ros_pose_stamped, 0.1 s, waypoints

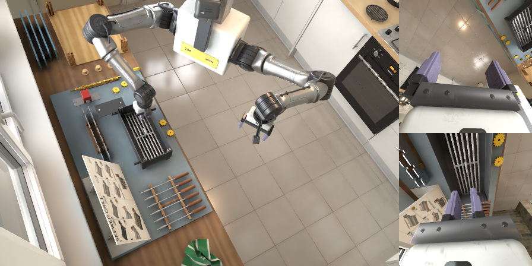R 458 -90 1097, 0 0 -100, -82 58 0, 22. L 438 395 1392, 0 0 -100, 0 -100 0, 94. Base. Camera 1155 329 2454, -48 -9 -87, -45 88 16
right_pose: {position: {x: 0.4577, y: -0.0897, z: 1.0966}, orientation: {x: -0.460, y: 0.888, z: 0.000, w: 0.001}}
right_gripper: {position: 0.0218}
left_pose: {position: {x: 0.4381, y: 0.3947, z: 1.3917}, orientation: {x: 1.000, y: 0.000, z: 0.000, w: 0.000}}
left_gripper: {position: 0.0940}
base: {forward: 0.0000, left: 0.0000, turn_left: 0.000}

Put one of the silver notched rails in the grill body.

right_pose: {position: {x: 0.4619, y: -0.0974, z: 1.0913}, orientation: {x: -0.460, y: 0.888, z: 0.000, w: 0.002}}
left_pose: {position: {x: 0.4381, y: 0.3946, z: 1.3919}, orientation: {x: 1.000, y: 0.000, z: 0.000, w: 0.000}}
base: {forward: -0.0001, left: 0.0000, turn_left: 0.000}
